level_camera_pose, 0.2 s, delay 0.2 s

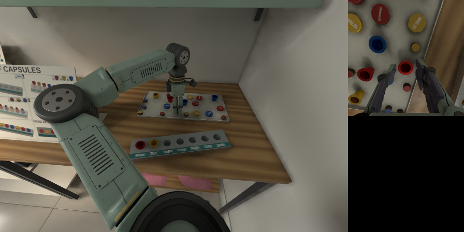R 13 403 473, 0 100 0, 14 0 -99, 47. Base. Head 6 45. Camera 1248, 0 70 71, 100 0 0
R503601368500600500514500401047 B500500500 E500500

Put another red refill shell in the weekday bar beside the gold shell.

R503601368500600500514500401007
